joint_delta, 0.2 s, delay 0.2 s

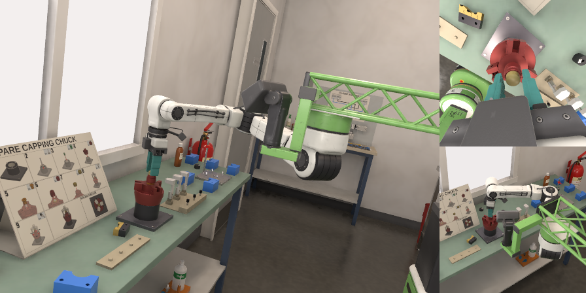R joints 47 97 -87 106 98 -90 12, 865 -9 184, 0 0 -100, 74 -67 0, 33. Torso joints 400. Base. Camera 296 1124 564, 28 -94 -20, -93 -32 17

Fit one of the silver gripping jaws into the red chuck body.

R517529519486532487508511 B500500500
